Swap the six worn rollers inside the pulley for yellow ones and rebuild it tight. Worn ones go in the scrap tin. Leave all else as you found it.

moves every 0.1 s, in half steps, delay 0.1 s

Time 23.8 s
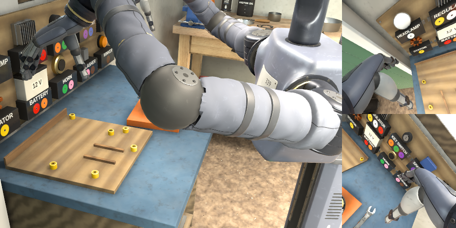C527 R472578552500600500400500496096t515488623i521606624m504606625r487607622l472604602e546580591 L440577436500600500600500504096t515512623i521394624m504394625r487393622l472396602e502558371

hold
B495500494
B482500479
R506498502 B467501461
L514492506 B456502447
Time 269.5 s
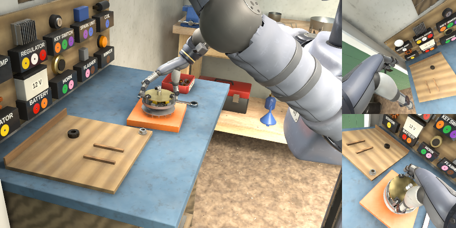C527 R501624513497597477400496496095t499514625i521626610m504621622r486621616l470623586e576578590 L468535450500600500600500492096t515512623i521394624m504394625r487393622l472396602e523534390

R500498500t499499500i500502499m500501499r500501499l500501498
R500496500t501497500i500503497m500503498r500502498l499503497
R500490500t500497499i500504496m500503497r500503497
R500480498t503486496m500507492r501505495
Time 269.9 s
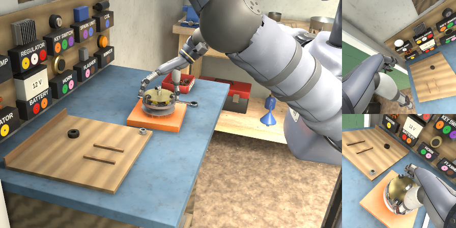C527 R501624513497597477400495496096t499510625i521629608m504624620r485623614l470624584e576578590 L468535450500600500600500492096t515512623i521394624m504394625r487393622l472396602e523534390

R502466498t505469489i500501499m500510487r501513487
R502454500t508466487m500507489r501508491
R500454500t510472487m500502494r501503495
R500464500t510483491m500499499r501498500
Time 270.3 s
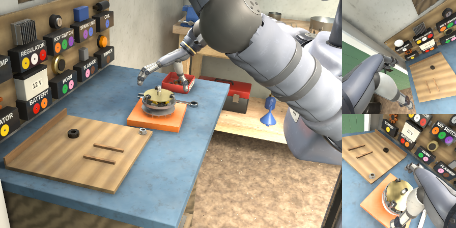C527 R501616513496597477400495496096t503479615i521630607m504633608r487633604l469625583e576576590 L468535450500600500600500492096t515512623i521394624m504394625r487393622l472396602e523534390

R500480500t510489493m500498501
Rt505495496
Rt502497498r500499500
hold
hold
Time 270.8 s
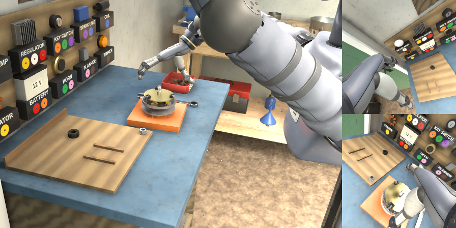C527 R501612513496597477400495496096t514464606i521630607m504631608r487631604l469625583e576574590 L468535450500600500600500492096t515512623i521394624m504394625r487393622l472396602e523534390

Rt501502502i499496504m500492503r500498501
Rt501508508i497489510m499461507r499482508l501493508
Rt501515513i495485512m501428490r500435504l504460522
Rt498519513i496479513m502429466r502419477l508425507
Rt501515508i497485508m502458461r503439453l508427470
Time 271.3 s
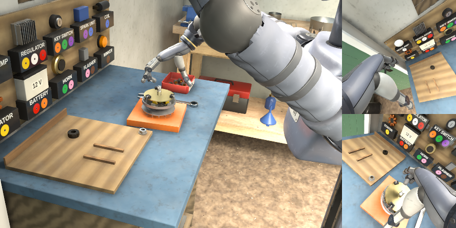C527 R501612513496597477400495496096t515472615i518621616m504586614r487601614l471611596e576574590 L468535450500600500600500492096t515512623i521394624m504394625r487393622l472396602e523534390

Rt500509504l505459459
Rl502491470
Rm500499498l501499492
R496500498t500509501i500496501r501500498l501500495
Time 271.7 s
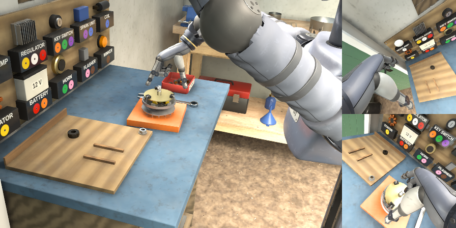C527 R501612513496597477400495496073t515487623i515606624m506544575r490541568l478539564e576574590 L468535450500600500600500492096t515512623i521394624m504394625r487393622l472396602e523534390

R480504488502500500500t500517502i500488502
R458508474504500500500t500515501i500488501
R430514458508500498500t500512500i500487500e420490456
R406520448510500498500t500509500i500489500e404490440
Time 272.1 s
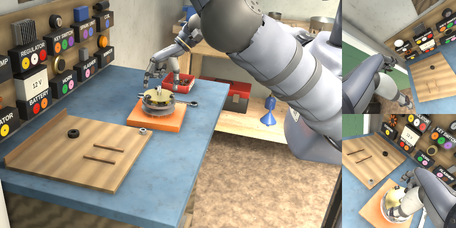C527 R496613511496597478400495496052t515502625i515594626m506544574r491541566l479539559e571574587 L469535450500600500600500492096t515512623i521394624m504394625r487393622l472396602e523534390

R394524440510500500500i500495500e400494426
R390526436510502500500t500501500
R386526434512502500500t500508500i500492500m500500499
R386528434512500500500t500501500i500497500m500499500
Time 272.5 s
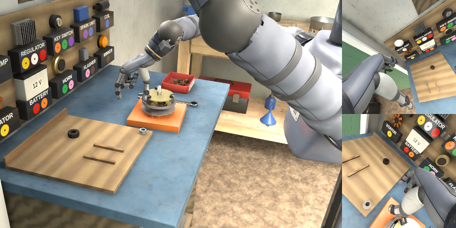C527 R472619497498599486400498496039t515510625i515585625m506544574r491541566l479539559e550573572 L468535450500600500600500492096t515512623i521394624m504394625r487393622l472396602e522533390

R388530436512500500500t501509499i501490499m500500499r499500499
R390532438512502500500t500497500i500502500m500500501r499500500e434508376
R396536440510502500500
R406536446510500502500
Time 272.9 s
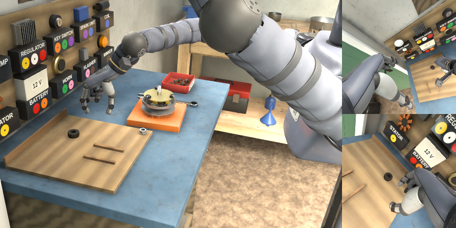C527 R448626484500600495400500496032t515515624i515580625m506544574r490541565l479539559e533575547 L468535450500600500600500492096t515512623i521394624m504394625r487393622l472396602e523534390

R430538460508500502500
R452536474
R474524488502500502500
hold
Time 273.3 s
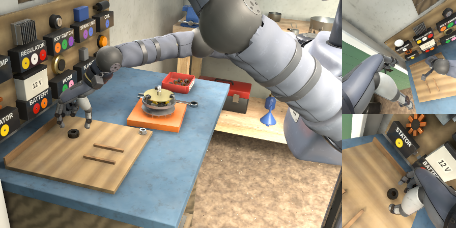C527 R435633477501600499400501496036t515511625i515582625m506544575r490541566l479539559e526581524 L468535450500600500600500492096t515512623i521394624m504394625r487393622l472396602e523534390

hold
hold
hold
hold
R498516502500502500500t500505500i500495500
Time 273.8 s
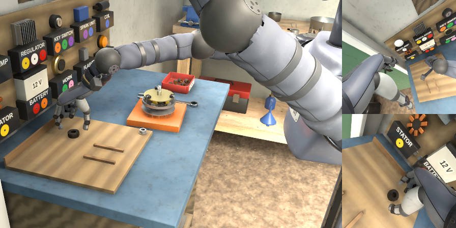C527 R434634476500600500400500496036t515511625i515582625m506544575r490541566l479539559e526581522 L468535450500600500600500492096t515512623i521394624m504394625r487393622l472396602e523534390

R496530504
R498528502t500505500i500495500
R500516500t500504500i500495500
Rt500504500i500495500
